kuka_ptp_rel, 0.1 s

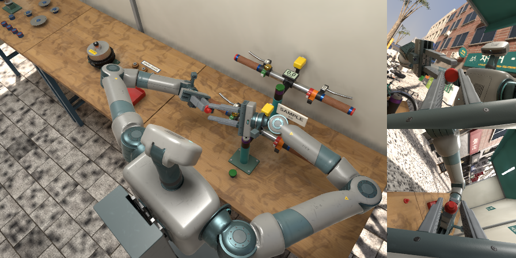R joints 82 26 -82 119 -32 25 -122, 381 171 340, -42 90 -9, 41 28 87, 40. L joints 75 73 -99 118 19 72 -84, 387 205 328, -28 -86 42, -69 48 54, 31. Torso joints 712. Base. Camera -108 -372 1279, 34 47 -82, 73 -68 -9

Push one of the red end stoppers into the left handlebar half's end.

R: PTP_REL {A1 -0.52, A2 1.35, A3 1.02, A4 -0.22, A5 0.49, A6 1.80, A7 -0.36}
L: GRIP(21.4)
